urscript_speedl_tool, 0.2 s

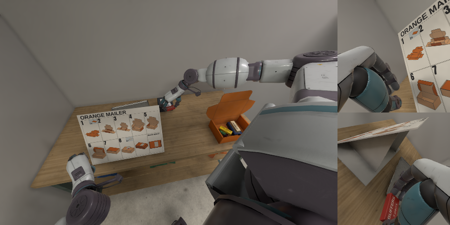R 12 527 586, -8 97 23, -94 0 -33, 55, tips 22 19 153, 30 95 155, 5 93 154. L -384 541 207, -45 79 41, 58 61 -54, 13, tips 21 -42 153, 30 -75 154, 6 -75 154. Base. Head -42 45. Camera 1523, 0 71 71, 100 0 0

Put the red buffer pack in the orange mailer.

speedl(in_tool([0.223, -0.168, -0.052, 0.05, 0.01, 0.10]), a=5) # right
rq_move(169) # right
set_thumb([0.000, 0.000, 0.000]) # right
set_index([0.000, 0.000, 0.000]) # right
set_middle([0.000, 0.000, 0.000]) # right
speedl(in_tool([0.000, 0.000, 0.000, 0.00, 0.00, 0.00]), a=5) # left
rq_move(228) # left
set_thumb([0.000, 0.000, 0.000]) # left
set_index([0.000, 0.000, 0.000]) # left
set_middle([0.000, 0.000, 0.000]) # left
set_base([0.000, 0.000, 0.00])
set_head([0.00, 0.00])
